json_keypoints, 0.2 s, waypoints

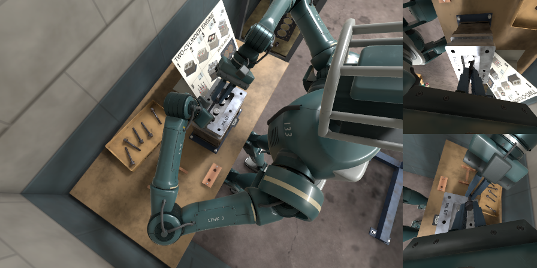R 351 41 329, 18 64 -74, 84 29 46, 16. L 365 94 285, -13 -43 -89, 96 -28 0, 8. Base. Camera 230 339 898, 17 -27 -95, -86 -52 -1
{"right": {"points": [328.8, -35.7, 418.6, 335.9, 36.2, 321.1, 366.1, 46.4, 337.4]}, "left": {"points": [380.3, 145.2, 391.9, 378.8, 89.7, 284.6, 351.4, 97.6, 284.6]}, "base": [0.0, 0.0, 0.000]}

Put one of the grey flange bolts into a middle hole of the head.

{"right": {"points": [328.7, -35.5, 418.5, 342.3, 38.6, 324.6, 359.2, 44.4, 333.7]}, "left": {"points": [379.8, 145.4, 391.9, 386.9, 87.6, 284.5, 343.1, 99.7, 284.7]}, "base": [-0.1, 0.0, 0.000]}
